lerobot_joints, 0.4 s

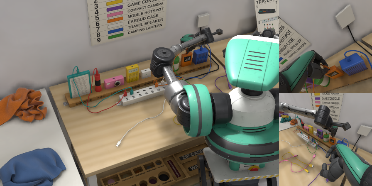R joints 72 51 -51 101 103 -68 13, 499 -84 175, -36 43 -82, 77 64 0, 10, tips 17 29 107, 17 65 108, 7 43 74, -10 40 66, -21 39 59. L joints 104 17 -98 73 48 -80 86, 685 76 124, 15 9 -98, -90 -41 -17, 0, tips 11 -46 122, 17 -60 126, 7 -46 63, -10 -43 56, -22 -42 51. Torso joints 199. Base. Camera -926 533 1324, 73 -9 -67, -12 -99 1
{"right_j1.pos": 71.7, "right_j2.pos": 50.8, "right_j3.pos": -51.4, "right_j4.pos": 101.1, "right_j5.pos": 102.8, "right_j6.pos": -67.8, "right_j7.pos": 12.8, "right_grip.pos": 11, "right_thumb_x.pos": 17.2, "right_thumb_y.pos": 29.0, "right_thumb_z.pos": 106.6, "right_index_x.pos": 17.4, "right_index_y.pos": 65.4, "right_index_z.pos": 107.8, "right_middle_x.pos": 6.6, "right_middle_y.pos": 43.1, "right_middle_z.pos": 73.9, "right_ring_x.pos": -10.3, "right_ring_y.pos": 40.4, "right_ring_z.pos": 65.6, "right_little_x.pos": -21.4, "right_little_y.pos": 38.9, "right_little_z.pos": 59.2, "left_j1.pos": 103.9, "left_j2.pos": 17.4, "left_j3.pos": -98.1, "left_j4.pos": 73.1, "left_j5.pos": 48.3, "left_j6.pos": -79.6, "left_j7.pos": 86.3, "left_grip.pos": 0, "left_thumb_x.pos": 11.0, "left_thumb_y.pos": -45.7, "left_thumb_z.pos": 122.0, "left_index_x.pos": 16.7, "left_index_y.pos": -60.4, "left_index_z.pos": 125.8, "left_middle_x.pos": 6.8, "left_middle_y.pos": -45.6, "left_middle_z.pos": 63.0, "left_ring_x.pos": -10.0, "left_ring_y.pos": -43.3, "left_ring_z.pos": 55.6, "left_little_x.pos": -21.8, "left_little_y.pos": -41.5, "left_little_z.pos": 51.2, "t1.pos": 199.1, "forward.pos": 0.0, "left.pos": 0.0, "turn_left.pos": 0.0}

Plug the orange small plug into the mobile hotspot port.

{"right_j1.pos": 71.9, "right_j2.pos": 50.7, "right_j3.pos": -51.4, "right_j4.pos": 101.1, "right_j5.pos": 102.7, "right_j6.pos": -67.9, "right_j7.pos": 12.9, "right_grip.pos": 11, "right_thumb_x.pos": 17.2, "right_thumb_y.pos": 28.6, "right_thumb_z.pos": 106.3, "right_index_x.pos": 17.3, "right_index_y.pos": 65.3, "right_index_z.pos": 107.8, "right_middle_x.pos": 6.6, "right_middle_y.pos": 43.2, "right_middle_z.pos": 74.0, "right_ring_x.pos": -10.4, "right_ring_y.pos": 40.4, "right_ring_z.pos": 64.9, "right_little_x.pos": -21.1, "right_little_y.pos": 39.0, "right_little_z.pos": 59.2, "left_j1.pos": 103.8, "left_j2.pos": 17.6, "left_j3.pos": -97.8, "left_j4.pos": 72.7, "left_j5.pos": 49.1, "left_j6.pos": -80.0, "left_j7.pos": 85.3, "left_grip.pos": 0, "left_thumb_x.pos": 18.0, "left_thumb_y.pos": -70.6, "left_thumb_z.pos": 110.1, "left_index_x.pos": 21.7, "left_index_y.pos": -29.4, "left_index_z.pos": 110.8, "left_middle_x.pos": 6.7, "left_middle_y.pos": -45.5, "left_middle_z.pos": 63.2, "left_ring_x.pos": -10.1, "left_ring_y.pos": -43.6, "left_ring_z.pos": 55.3, "left_little_x.pos": -21.3, "left_little_y.pos": -41.2, "left_little_z.pos": 51.6, "t1.pos": 198.4, "forward.pos": 0.0, "left.pos": 0.0, "turn_left.pos": 0.0}
